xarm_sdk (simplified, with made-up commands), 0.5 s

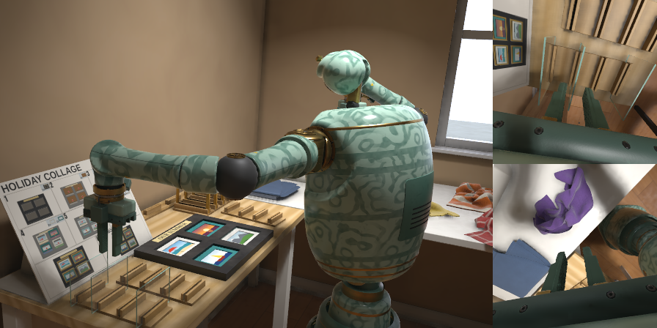R 321 -370 306, -1 1 -100, -96 29 1, 26. L 289 682 138, -1 1 -100, -94 -33 1, 26. Base. Camera -608 1219 605, 65 -72 -24, -73 -68 6
right.set_servo_cartesian([321.2, -370.0, 305.7, 179.4, 0.1, -106.9])
right.set_gripper_position(199)
left.set_servo_cartesian([288.5, 682.0, 138.5, 179.6, 0.8, -70.5])
left.set_gripper_position(199)
base.move(0.0, 0.0, 0.0)

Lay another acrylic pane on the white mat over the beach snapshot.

right.set_servo_cartesian([321.4, -370.2, 305.6, 179.4, 0.2, -106.9])
left.set_servo_cartesian([286.8, 682.0, 104.3, 179.8, 0.4, -70.0])
